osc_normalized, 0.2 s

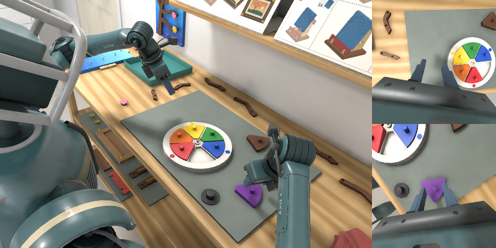R 492 -233 68, 17 38 -91, 91 -41 0, 40. L 507 185 142, 41 -12 -91, -29 -96 -1, 40. Base. Camera 29 -480 628, 51 60 -62, 79 -62 5

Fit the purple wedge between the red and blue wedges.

[0.000, 0.000, 0.000, 0.000, 0.000, 0.000, 0.27, -0.015, 0.058, 0.009, 0.000, 0.000, 0.000, 0.27, 0.000, 0.000, 0.000]
